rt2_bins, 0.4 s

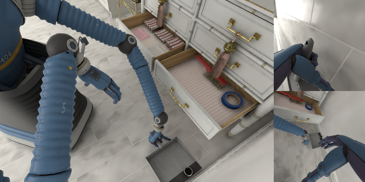R 536 3 585, -19 9 -98, 98 -9 -20, 116, tips 15 -27 139, 23 111 142, 6 111 142, -11 112 137. L 827 21 21, 53 -20 -83, 71 64 30, 45, tips 11 29 137, 19 -32 66, 6 -29 68, -3 -14 70. Camera 790 -312 1108, -18 55 -82, 96 26 -3

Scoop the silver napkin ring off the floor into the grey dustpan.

0 128 128 128 128 128 128 0 128 128 128 128 128 128 128 128 128 128 128 128 102 124 183 98 99 139 148 128 128 128 128 127 128 127 127 128 128 128 128
